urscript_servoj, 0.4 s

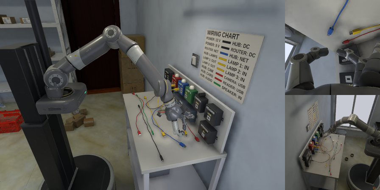R joints -18 55 -43 93 62 28 -130, 764 -185 96, 45 -21 -87, 49 87 4, 22, tips 0 -24 158, 30 125 157, 0 22 160, -30 123 158. Torso joints 780. Camera 507 -860 671, 4 89 -45, 100 -4 -1
servoj([-0.3089, 0.9610, -0.7531, 1.6283, 1.0829, 0.4891, -2.2631])
rq_move(218)
set_thumb([0.000, -0.024, 0.158])
set_index([0.030, 0.125, 0.157])
set_middle([0.000, 0.022, 0.160])
set_ring([-0.030, 0.123, 0.158])
set_torso([0.780])

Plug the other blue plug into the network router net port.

servoj([-0.2610, 0.9925, -0.6863, 1.6189, 1.1576, 0.4183, -2.3034])
set_thumb([0.000, -0.023, 0.158])
set_ring([-0.030, 0.125, 0.156])
